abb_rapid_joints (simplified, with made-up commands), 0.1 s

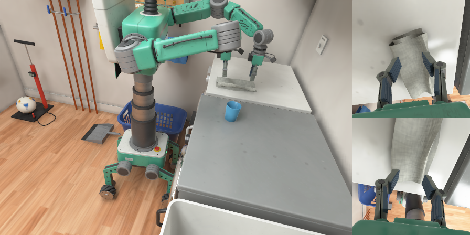R joints 107 -4 76 88 -81 -76 95, 452 91 926, 16 -1 -99, -10 -100 0, 47. L joints 109 9 62 70 -64 -74 46, 602 79 925, 2 0 -100, -11 -99 0, 44. Torso joints 264. Base. Camera 256 -1084 1455, -4 80 -60, 99 10 7
T_ROB_R: MoveAbsJ [107.4,-3.9,75.6,87.9,-81.1,-76.2,95.3], v10, fine, tool0;
T_ROB_R: g_MoveTo 47.2;
T_ROB_L: MoveAbsJ [109.2,9.2,61.7,69.9,-64.0,-73.7,46.3], v10, fine, tool0;
T_ROB_L: g_MoveTo 43.9;
Set_torso [263.9];
Set_base [0.0,0.0,0.0];

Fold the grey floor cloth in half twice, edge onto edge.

T_ROB_R: MoveAbsJ [108.9,-1.3,76.2,92.3,-80.5,-76.5,96.9], v200, fine, tool0;
T_ROB_R: g_MoveTo 70.2;
T_ROB_L: MoveAbsJ [110.1,7.6,62.5,70.3,-63.2,-74.3,48.2], v150, fine, tool0;
T_ROB_L: g_MoveTo 69.7;
Set_torso [262.7];
Set_base [-0.1,0.0,0.0];
